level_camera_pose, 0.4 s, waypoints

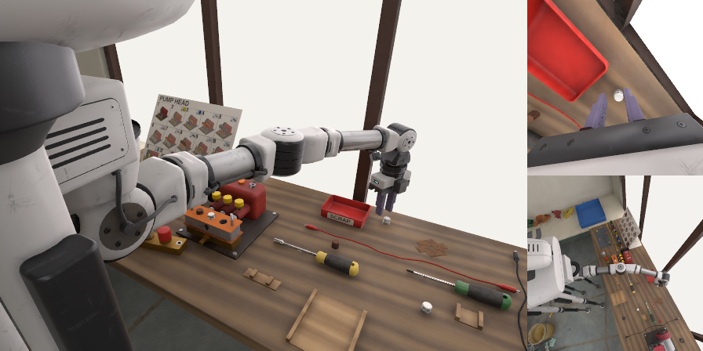R 353 522 770, 0 100 0, 87 0 48, 30. Base. Camera 567, 0 47 88, 100 0 0
R588630443500600500587500548030 B500500500

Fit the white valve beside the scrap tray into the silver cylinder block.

R591633440
